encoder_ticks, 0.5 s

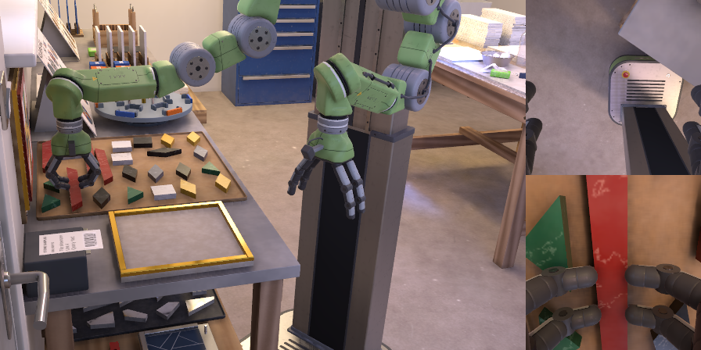R joints 25 9 46 34 146 108 -29, 526 -407 19, 0 0 -100, -86 51 0, 20, tips 18 -19 130, 18 17 130, -18 17 131, -18 -18 131. L joints 2 -59 81 89 124 143 -148, 330 204 137, 0 0 -100, 0 -100 0, 126, tips 18 74 147, 18 -74 147, -18 -74 147, -18 74 147. Torso joints 808. Base. Camera 1304 841 682, -71 -59 -40, -65 76 5
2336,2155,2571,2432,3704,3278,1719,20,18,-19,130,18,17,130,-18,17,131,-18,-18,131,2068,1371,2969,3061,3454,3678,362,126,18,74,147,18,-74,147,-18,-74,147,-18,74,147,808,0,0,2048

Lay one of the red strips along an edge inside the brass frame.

2269,2108,2647,2467,3656,3370,1738,5,18,-13,127,18,6,124,-18,6,125,-18,-5,124,2069,1372,2968,3061,3455,3677,362,126,18,74,147,18,-74,147,-18,-74,147,-18,74,147,809,0,0,2048
